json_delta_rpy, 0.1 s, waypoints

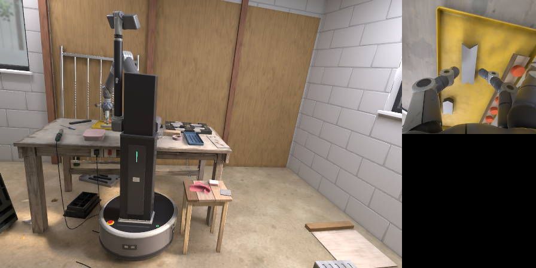R 423 405 64, 0 0 -100, 96 29 0, 43, tips 0 -34 176, 30 125 157, 0 32 178, -30 125 157. Base. Camera -1557 -324 600, 96 -6 -28, -3 -99 11

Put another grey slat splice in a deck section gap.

{"arm": {"position": {"x": -0.1, "y": -5.0, "z": -20.0}, "rotation": {"roll": -0.1, "pitch": 0.1, "yaw": 0.0}, "grip": 0.27, "thumb": {"thumb_x": 0.0, "thumb_y": 0.1, "thumb_z": 0.0}, "index": {"index_x": 0.0, "index_y": 0.2, "index_z": 0.4}, "middle": {"middle_x": 0.0, "middle_y": 0.0, "middle_z": -0.1}, "ring": {"ring_x": 0.0, "ring_y": -0.4, "ring_z": -0.1}}, "base": {"forward": 0.1, "left": 0.0, "turn_left": 0.0}}
